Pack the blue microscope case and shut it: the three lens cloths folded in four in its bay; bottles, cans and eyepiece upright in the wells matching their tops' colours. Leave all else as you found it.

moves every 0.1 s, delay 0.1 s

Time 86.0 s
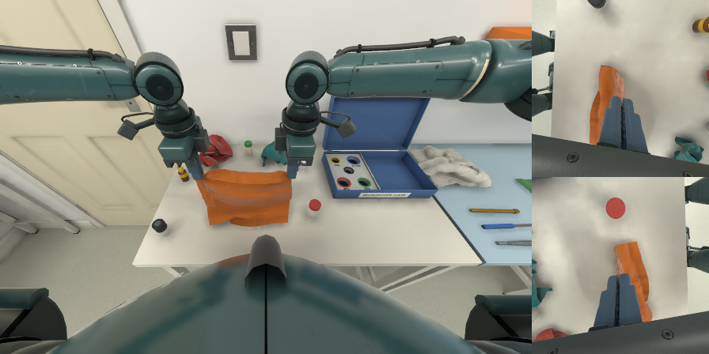C548 R516579324500600500500500400002e587515301 L458579323500600499500501600002e393513289 E500548

R500513517 L500514517501500500500
R500514517 L500514517
R500515516 L500514516
R499514516 L500514516
R500514517 L500514517
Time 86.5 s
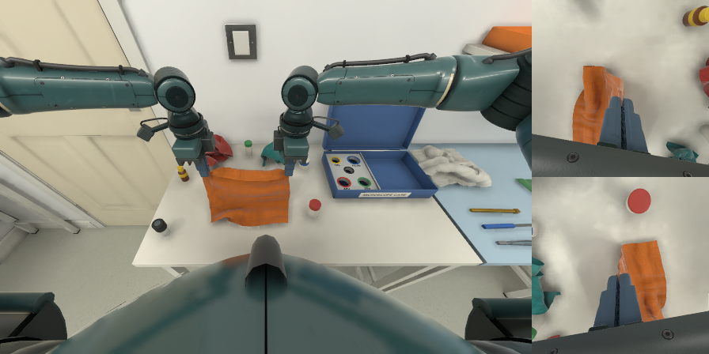C548 R516586333500600500501500400002e584520304 L458586332500600500500500600002e396517293 E500548

R500514517 L500514517
R500514517 L501514517e509505508
R499514517 L500514517e508505507
R499514516501501501500 L500514516e508507507
R500514514 L500513515e507507506
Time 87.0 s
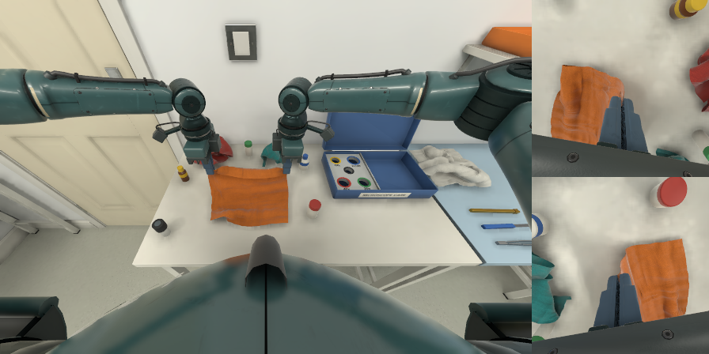C548 R516594343500600500500500400002e580525306 L458595341500600500500500600002e400521297 E500548

R500511513 L501511513
R500508510500500500500 L500508510
R500506507 L500506507
hold
R500501501
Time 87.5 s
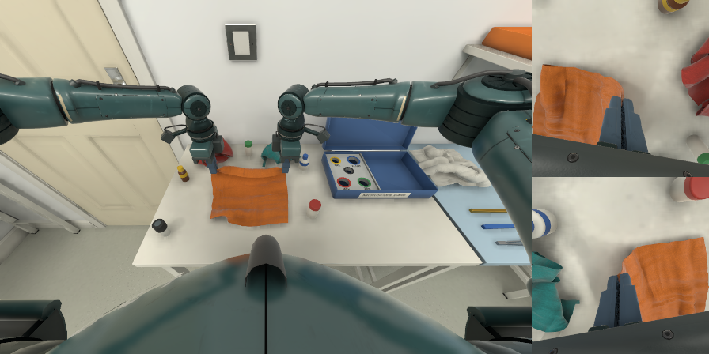C548 R516598347500600500500500400002e578528307 L458598345500600500500500600002e403523299 E500548

hold
hold
R500496495 L500496496
R500491490 L500491491
R500485485 L500485484
R500481481 L499482480
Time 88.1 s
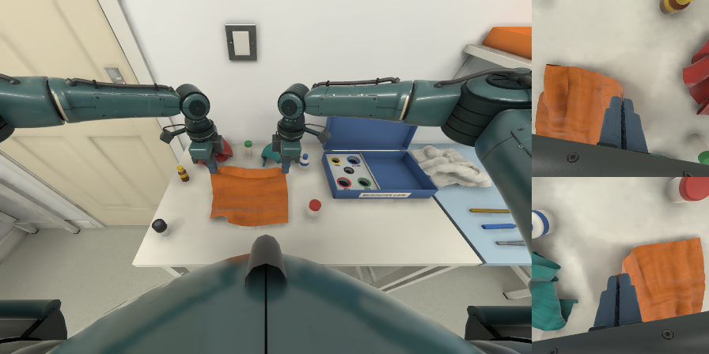C548 R516596344500600500500500400002e580526306 L458596343500600500500500600002e401521297 E500548

R501479479e509485495 L499480479
R501479478e507484495 L500480479
R501480479e507486495 L500480479
R500480479 L500480479
R500480479 L500480478
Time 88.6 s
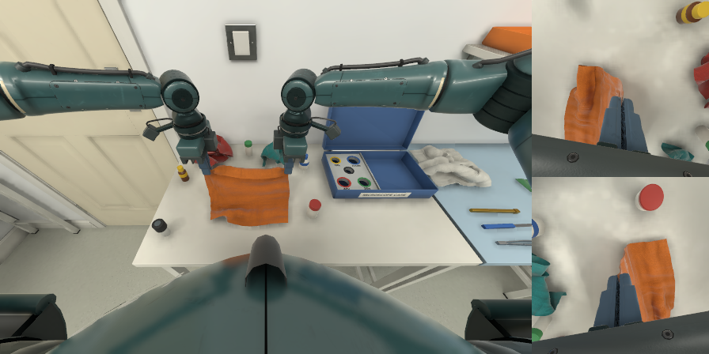C548 R516585333500600501500501400002e585519303 L458585331500600501500499600002e395516292 E500548

R501481478 L500481478e493488490
R500480479 L500480479
R500480479 L500480479
R500480479 L500480479
R501480478499500499500 L499481478499500500500
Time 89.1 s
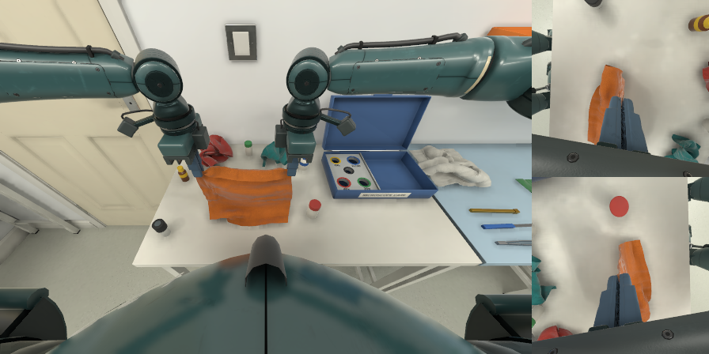C548 R516573320499600500500500400002e588513300 L458573319500600500500500600002e391511286 E500548

R501482478498500499500e503487494 L499482478498500500500
R500485477497500500500 L500485477497500500500
R500488475495500500500 L500488475495500500500
R501489473494499500500 L500490473493500500500e497494494
R501491472493500500500 L500491472493500500500e498494494
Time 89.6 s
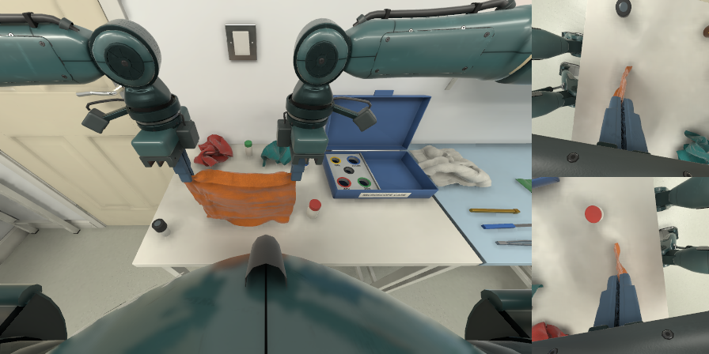C548 R516565309500600495500495400002e590508297 L458566307500600495499505600002e388507282 E500548

R500492472492500500500 L500492472492501500500e498496495
R500492472492500500500 L500493472492501500500
R501493472492500499500 L500493472492500500500
R501495472491500499500 L500495472492500500500
R500498472491500500500e501501500 L500498472491500500500
